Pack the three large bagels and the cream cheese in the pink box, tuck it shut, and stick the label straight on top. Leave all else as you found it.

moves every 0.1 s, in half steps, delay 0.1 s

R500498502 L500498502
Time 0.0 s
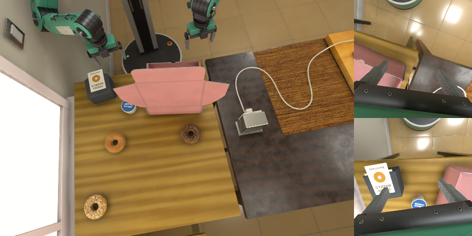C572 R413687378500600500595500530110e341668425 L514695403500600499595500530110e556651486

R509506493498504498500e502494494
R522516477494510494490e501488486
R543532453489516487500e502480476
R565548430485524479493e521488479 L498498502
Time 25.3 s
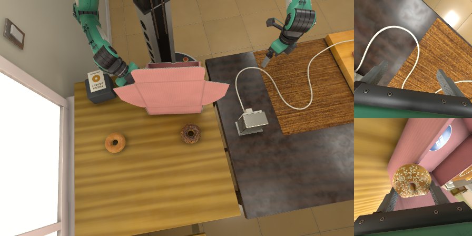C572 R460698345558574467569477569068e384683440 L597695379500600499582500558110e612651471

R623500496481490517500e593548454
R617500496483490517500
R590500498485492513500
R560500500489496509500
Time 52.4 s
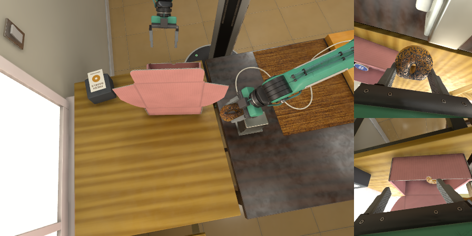C572 R472694401493573432599513503103e449677524 L544696323449585491525505403066e657623358

L450500615498480496500
L418502591496478498500
L395504565496478500500
L381502536496478502500e381548480
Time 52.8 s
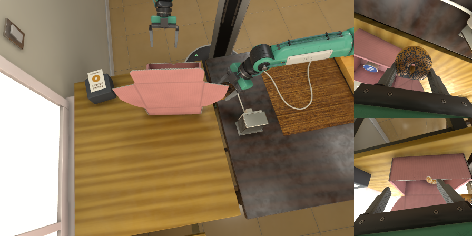C572 R472694401493573432599513503103e449677524 L531696344453586481540502408066e645633356

L375502511496478504500e371542483
L372502493494480504500e370536491
L371504487494480506500e368532501
L375502481496480506500
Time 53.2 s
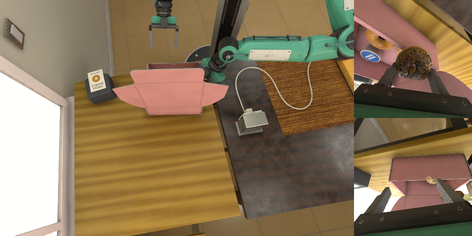C572 R472694401493573432599513503103e449677524 L504698346455585471554500416066e617641354

L379502480496482506500
L405500483496486506500
L433500489496490506500
L468500494
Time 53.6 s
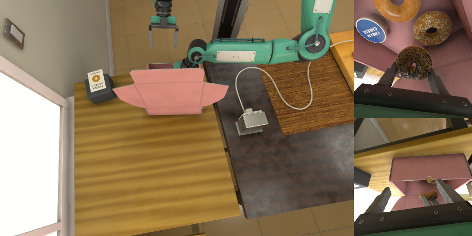C572 R471694401493573432599513503103e449677524 L480698342456582464564500423066e596644357

hold
L504496498
hold
hold
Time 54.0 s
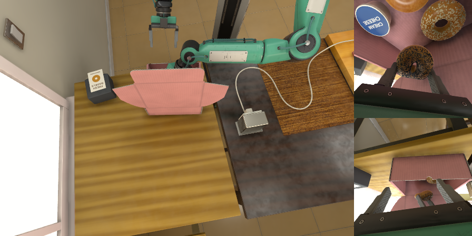C572 R472694401493573432599513503103e449677524 L477698341455581462564500424066e595644358

hold
L494512502
L484526501
L470548500e461514517
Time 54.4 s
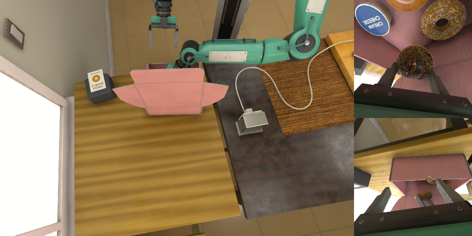C572 R472694401493573432599513503103e449677524 L476700342455581463564500423066e592646359

L460562497e448516525
L462568497e450522531
L474564498e460524529
L488558501e472524526
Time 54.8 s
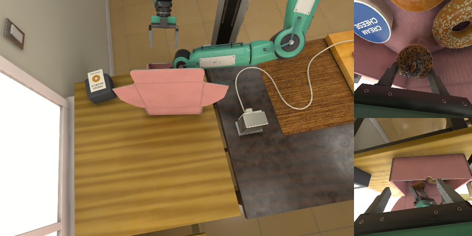C572 R471694401493573432599513503103e449677524 L468714341456581463564500423066e583650365

L498548502e483520521
L504536502
L504522500
L502510502
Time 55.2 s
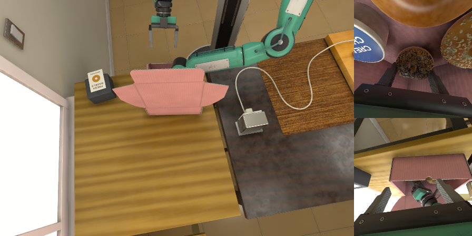C572 R472694401493573432599513503103e449677524 L467724341455581462564500423066e581653368

L502502502500498500537
L504500500
L504500500500500500500
hold
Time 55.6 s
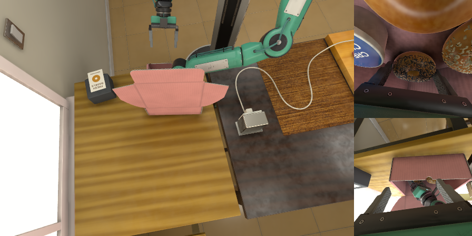C572 R471694401493573432599513503103e449677524 L467725341456581462565500424103e580654368

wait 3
L504498500
hold
hold
R500496496498498500500 L504480498
R495494490496494502500 L504458498
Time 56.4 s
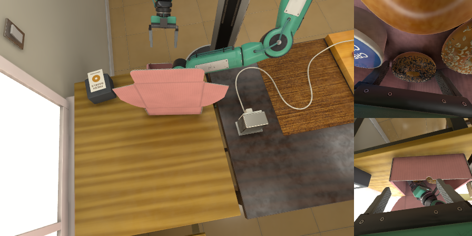C572 R471694401493573432599513504103e449677524 L467725341456581462565500424103e581653368

R489490483492490501500 L510426501
R485488479490486501500 L522402503e531462462
R483486479488486501500 L540386505e547452453
R483486479488486501500 L550388507498504500500e557454456
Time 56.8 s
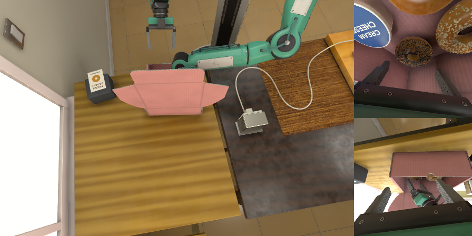C572 R469692398497570428599514510103e445674524 L469711341456581462565500424103e585649363

R489490483492490501500 L541434511494514502500
R493492487494492502500 L523482514492520501500
R496496494496496502500 L509504511494514502500
L502502506
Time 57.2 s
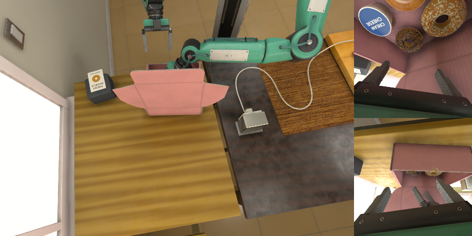C572 R466690393503565424597516517103e439670524 L477697343451579463557497418103e596643357

hold
L502498502
hold
hold
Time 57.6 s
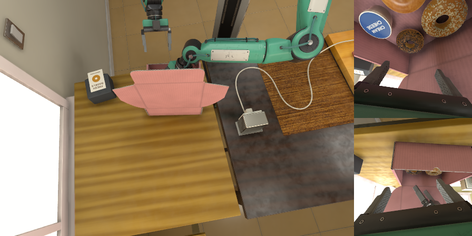C572 R465691393503564423597516517103e439670524 L477697343451579463556497417103e596643357

R506498500
hold
hold
hold
B499497503
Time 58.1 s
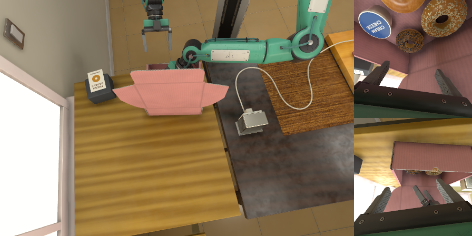C572 R466691393503564423597516517103e440670524 L477697343451579463556497417103e596643357

B495488512
B489474527
B485460540
R495496510 B482451549
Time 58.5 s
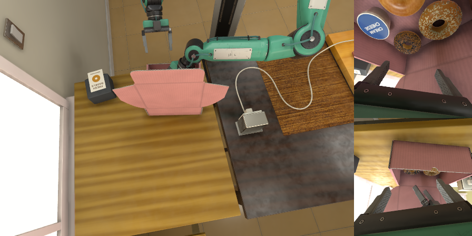C572 R466690393508564424596517524103e429670522 L481697344453579460562497422103e598643367

B480446554
R498500500 B480444556
B481447554
B483454547
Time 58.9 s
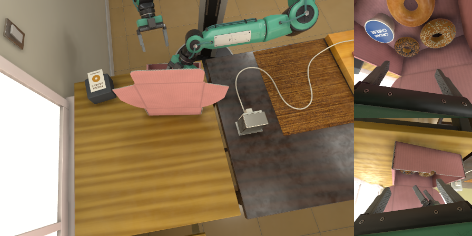C572 R463690396519564426591516537103e412670518 L484697350460579453573496431103e598643385

B487465537
B491477524
hold
hold
